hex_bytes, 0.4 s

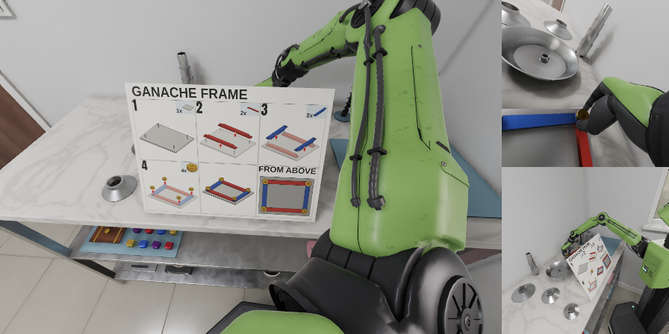R 40 407 643, 0 100 0, -75 0 66, 12, tips 16 29 124, 15 66 126, 7 45 69, -10 42 62. Base. Head -38 48. Camera 448, 0 74 67, 100 0 0

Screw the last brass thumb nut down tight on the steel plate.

800800800800800800CD978B7CF80185D831802800800800800800800800800800800800
